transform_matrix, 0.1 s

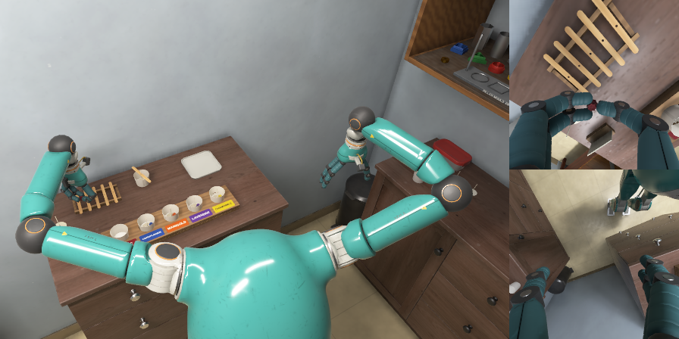R 283 -336 209, 0 0 -100, 0 100 0, 126, tips 0 -75 146, 12 74 147, -12 74 147. L 455 509 71, 0 0 -100, -53 -85 0, 4, tips 0 12 129, 12 -10 131, -12 -9 130. Base. Camera -545 149 1099, 71 -16 -69, -19 -98 4
right matrix: -1.000 -0.001 0.000 0.283 -0.001 1.000 0.000 -0.336 0.000 0.000 -1.000 0.209; gripper: 0.126; thumb: 0.000 -0.075 0.146; index: 0.012 0.074 0.147; middle: -0.012 0.074 0.147
left matrix: 0.849 -0.528 0.004 0.455 -0.528 -0.849 -0.001 0.509 0.004 -0.001 -1.000 0.071; gripper: 0.004; thumb: 0.000 0.012 0.129; index: 0.012 -0.010 0.131; middle: -0.012 -0.009 0.130
base: 0.000 0.000 0.000

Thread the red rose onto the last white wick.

left matrix: 0.863 -0.506 -0.001 0.434 -0.506 -0.863 0.001 0.553 -0.001 0.000 -1.000 0.068; gripper: 0.003; thumb: 0.000 0.011 0.128; index: 0.012 -0.009 0.130; middle: -0.012 -0.010 0.130
